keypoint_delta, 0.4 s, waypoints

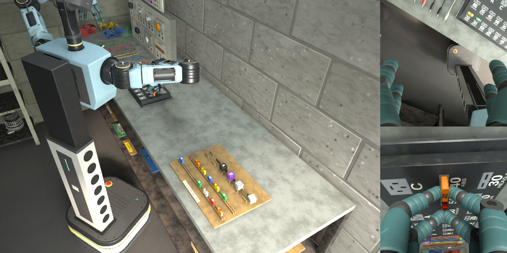R -208 913 1475, -27 89 37, -87 -6 -49, 1, tips 19 -7 130, 19 10 130, -19 5 130, -19 -4 130. L -534 566 1634, 0 100 0, 86 0 -51, 112, tips 19 66 131, 19 -66 131, -19 -66 131, -19 66 131. Base. Camera 1828, 1 63 78, 100 -1 0

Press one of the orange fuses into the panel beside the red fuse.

R501503501495500496502500501t500530478i500457464m500461464r500539463 L502501503499500499499500499
